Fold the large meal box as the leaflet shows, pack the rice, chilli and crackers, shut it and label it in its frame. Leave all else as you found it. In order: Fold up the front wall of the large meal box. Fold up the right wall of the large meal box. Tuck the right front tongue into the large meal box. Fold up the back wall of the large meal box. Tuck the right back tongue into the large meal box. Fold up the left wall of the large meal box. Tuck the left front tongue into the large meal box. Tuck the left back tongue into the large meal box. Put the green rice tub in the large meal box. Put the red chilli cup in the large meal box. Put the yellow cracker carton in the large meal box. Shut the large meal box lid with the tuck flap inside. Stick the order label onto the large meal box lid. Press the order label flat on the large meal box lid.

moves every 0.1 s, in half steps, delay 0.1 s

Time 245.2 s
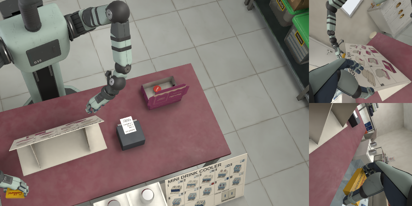C563 R397919346502595469600499503073t513495605i518581605m503582605r490581602e333839405 L478899437501600500587499550051t513493605i520429606m505429605r492466555e498799494

R517402514
R517402514
R517404514
R518410511
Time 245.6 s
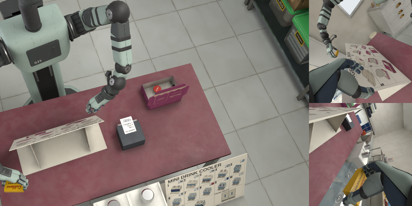C563 R401898349501595469600500503073t513495605i518581605m503581605r490581602e331830409 L478899437501600500587500550051t513493605i520429606m505429605r492466555e497799495

R512444508
R504480505
hold
hold
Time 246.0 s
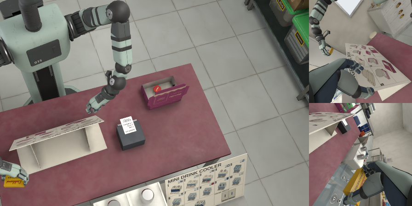C563 R403886350501595469600500503073t513495605i518581605m503581605r490581602e332825411 L479899437501600500587500550051t513493605i520429606m505429605r492466555e497799495

hold
hold
hold
hold
B500502500
